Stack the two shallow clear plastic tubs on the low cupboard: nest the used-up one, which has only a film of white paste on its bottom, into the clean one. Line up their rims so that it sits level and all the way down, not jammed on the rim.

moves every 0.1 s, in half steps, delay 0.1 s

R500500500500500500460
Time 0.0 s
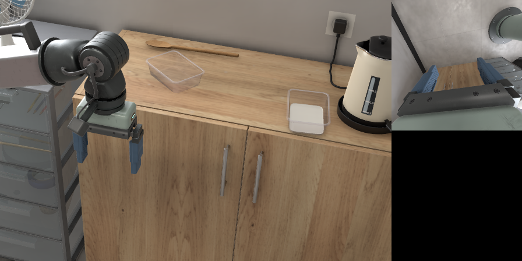C536 R469692485500600500403500525094e447643494

R505502506500500500460
R513502517500500500460
R527504537500500500460
R543506556500500497460
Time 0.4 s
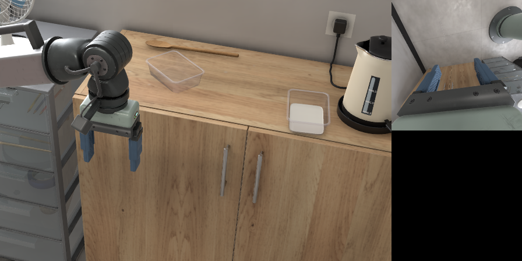C536 R472692489500600500403500525071e450643497

R559508575500498497460
R564510586500498497462
R570510590500498497500
R569510592501498496500
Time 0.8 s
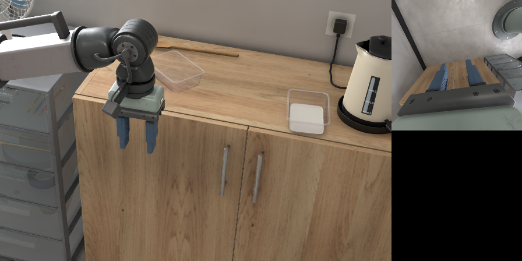C536 R485694506502600499403502524035e461645512

R569510589501498496500
R571510593499496494500
R569510589
R570510590501498496500
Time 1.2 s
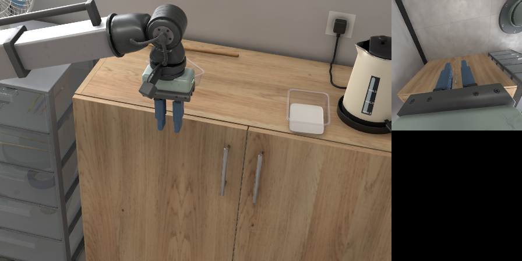C536 R500696525505600499403505522024e474646529

R570510590501498496500
R569510589499498494500
R571512593499498494500
R570512590501496496500
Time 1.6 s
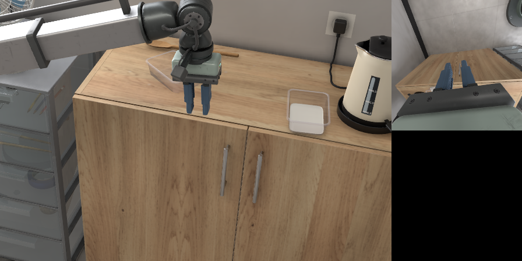C536 R517699547509600498402509520024e486648546

R569514589501496496500
R570514590
R570514590498498496500
R572516589499498494500
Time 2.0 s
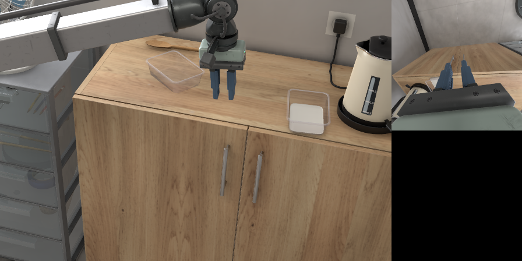C536 R530701563511599498402511518024e500651563

R569518589501498496500
R570520588501498496500
R572522589499496494500
R572526589
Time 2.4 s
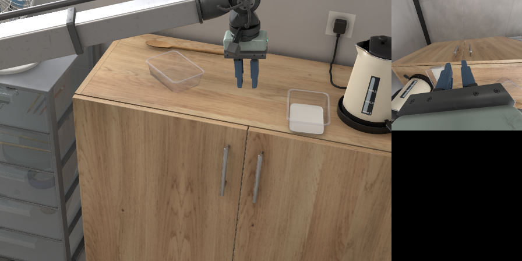C536 R547706584515599497402515516024e513654580

R570530588501498496500
R570534585501498496500
R568540581499498494500
R568548576
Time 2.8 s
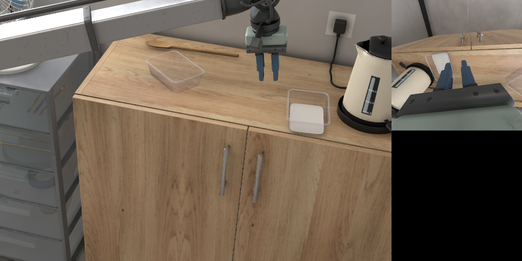C536 R562714602518598497403518515024e526661597

R561554566500498497500
R553562553
R535556533
R522542518
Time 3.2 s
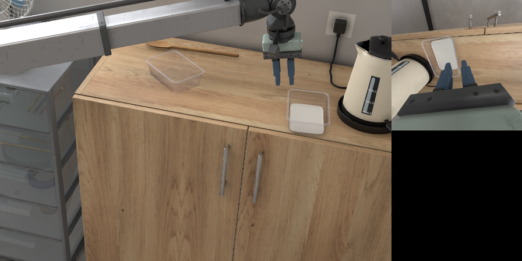C536 R571725611518598497403518514024e536672608

R509526504
hold
hold
hold
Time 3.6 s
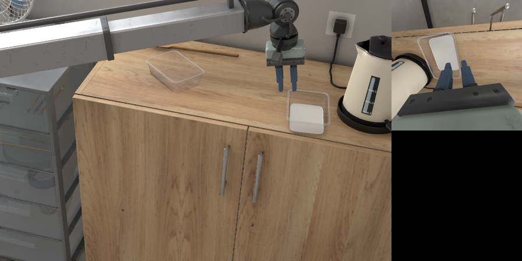C536 R572728612518598497403519514024e538675608

hold
R500504500
R502512501
R503524502
R506532502500500500497
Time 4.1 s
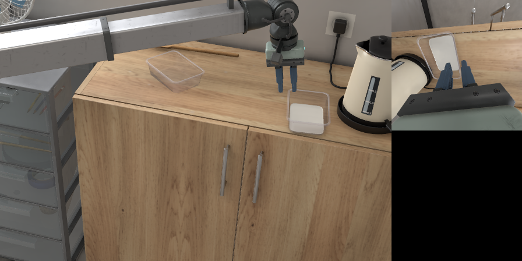C536 R572730612518598497403519514024e538677608

R507538500
R508540499
R508540499
R506536499500500500497
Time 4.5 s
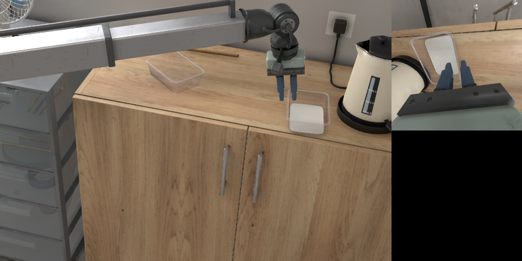C536 R574738612518598497403519514021e539684608

R503526500
R503518500500500500497
hold
R500504500500500500497
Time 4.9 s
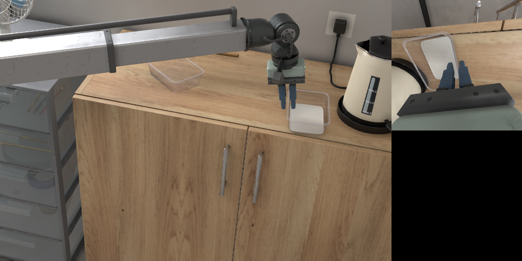C536 R575743612518598497403518514015e540688608

hold
R500500500500500500497
hold
R500500500500500500497
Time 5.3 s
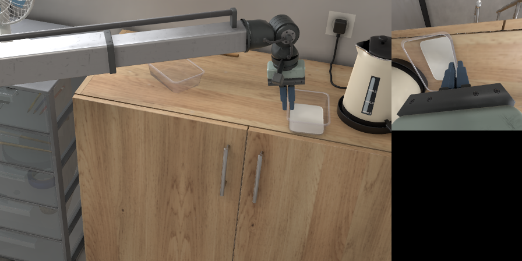C536 R575743612518598497403519514008e540688608

hold
hold
R499488502
R495474504500498500500
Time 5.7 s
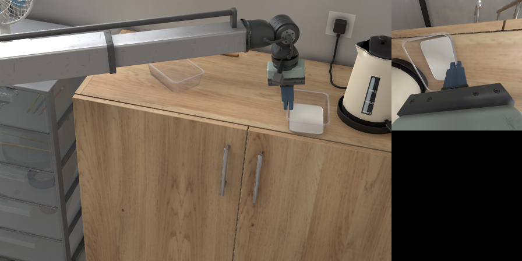C536 R575742612518598497403518514002e540687608

R479456509500496500500
R459444515500492500500
R435442525500484500500
R418450532500476500500
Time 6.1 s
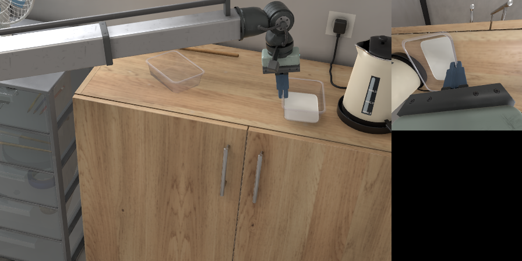C536 R564731616518598499402518505002e532678611

R407466537500472500500
R402472540500472500500
R402482540500472500500
R402486540500472500500
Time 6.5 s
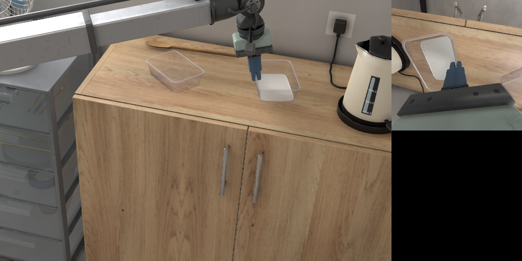C536 R544726624518598503403519485002e512673616

R402490540500472500500
R401492542500474500500
R399494541500474500500
R398496542500472500500
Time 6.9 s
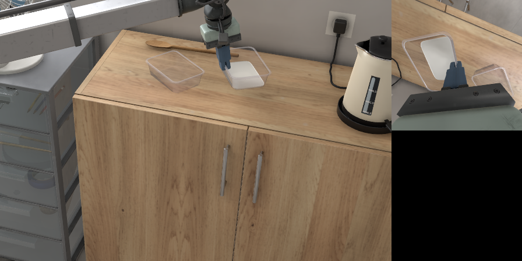C536 R523724633518598506408519466002e492671621

R401500537500472500500
R399502541500472500500
R400504539500472500500
R401506542502474501500
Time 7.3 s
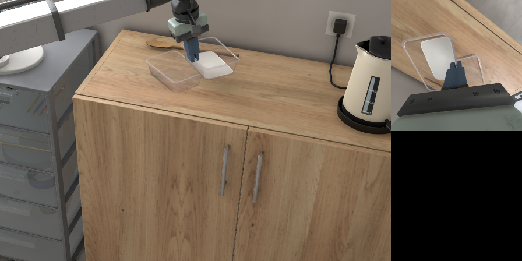C536 R504724641517598509416519450002e472672626

R413510536502480501500
R419512533500486500500
R445514522500492500500
R468514514
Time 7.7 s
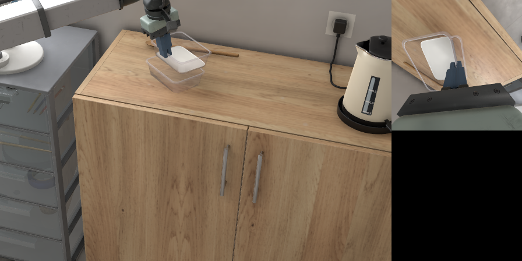C536 R488727647515598511422519441002e457674630

R488508506
hold
R501500498
hold
hold
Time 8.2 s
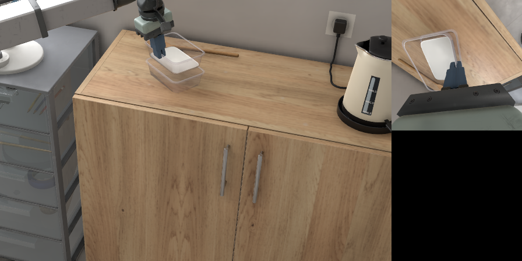C536 R486728648515598511422519441002e455675631

hold
R500504500
R500508500
R503516500
R503524500
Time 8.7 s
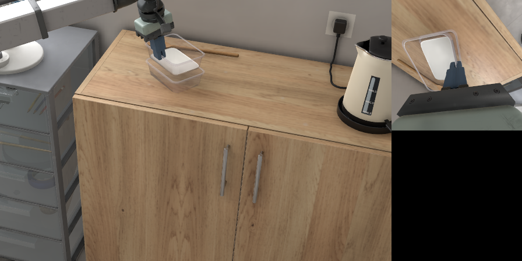C536 R487730648515598511422519441002e456677631

R503528500501500498500
R500530500
R500530500
R500528500
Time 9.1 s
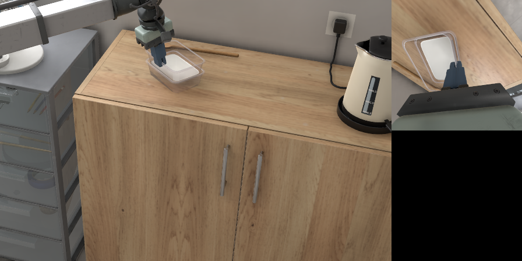C536 R487737648516598512422519441002e455683631

R500520500
R500512500
hold
hold
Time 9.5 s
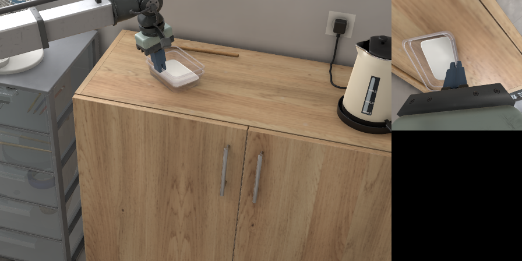C536 R487739648516598512422520441002e455685631

R500502500500500500524
hold
hold
hold
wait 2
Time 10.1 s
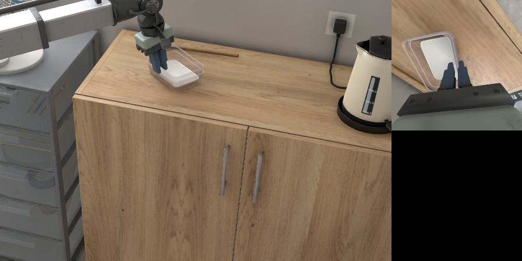C536 R487739648516598512422520441021e455685631

hold
hold
R500498500
R498488499
R497472498500500500540
